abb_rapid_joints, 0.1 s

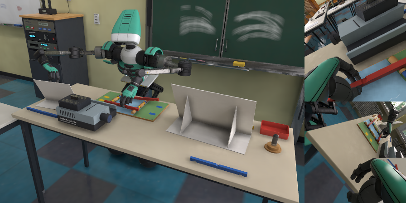R joints 102 62 -72 67 122 -96 -99, 583 -368 58, 20 6 -98, -25 97 1, 28, tips 15 25 124, 23 68 126, 6 68 125, -10 40 66, -21 39 59. L joints 115 77 -95 116 71 -57 56, 581 269 33, 4 -23 -97, -99 -11 -2, 9, tips 15 -36 124, 24 -59 125, 7 -60 125, -10 -42 56, -22 -42 51. Torso joints 113. Base. Camera 1723 1121 715, -79 -45 -42, -50 86 2
T_ROB_R: MoveAbsJ [102.4,62.2,-72.2,66.6,121.5,-95.5,-99.2], vmax, fine, tool0;
T_ROB_R: g_MoveTo 27.8;
T_ROB_R: Set_thumb [15.0,25.4,124.5];
T_ROB_R: Set_index [23.5,68.2,125.8];
T_ROB_R: Set_middle [6.4,68.2,125.3];
T_ROB_R: Set_ring [-9.8,40.3,65.8];
T_ROB_R: Set_little [-21.4,39.3,59.5];
T_ROB_L: MoveAbsJ [114.9,76.9,-94.7,115.6,70.9,-56.5,55.9], vmax, fine, tool0;
T_ROB_L: g_MoveTo 8.7;
T_ROB_L: Set_thumb [15.0,-35.8,124.1];
T_ROB_L: Set_index [23.5,-59.2,125.3];
T_ROB_L: Set_middle [6.6,-59.9,124.7];
T_ROB_L: Set_ring [-9.7,-42.4,55.9];
T_ROB_L: Set_little [-21.8,-41.6,50.7];
Set_torso [112.9];
Set_base [0.0,0.0,0.0];

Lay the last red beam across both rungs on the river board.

T_ROB_R: g_MoveTo 27.7;
T_ROB_R: Set_thumb [14.9,25.5,124.5];
T_ROB_R: Set_index [23.5,67.6,125.8];
T_ROB_R: Set_middle [6.4,67.7,125.3];
T_ROB_R: Set_little [-21.2,39.3,59.6];
T_ROB_L: MoveAbsJ [114.6,76.8,-94.8,115.5,70.6,-56.2,56.0], vmax, fine, tool0;
T_ROB_L: g_MoveTo 0.0;
T_ROB_L: Set_thumb [17.2,-54.9,116.3];
T_ROB_L: Set_index [21.7,-48.7,121.3];
T_ROB_L: Set_middle [5.9,-51.2,121.0];
T_ROB_L: Set_ring [-9.9,-41.8,56.2];
T_ROB_L: Set_little [-21.5,-41.6,50.7];
Set_base [-0.2,-0.2,0.0];
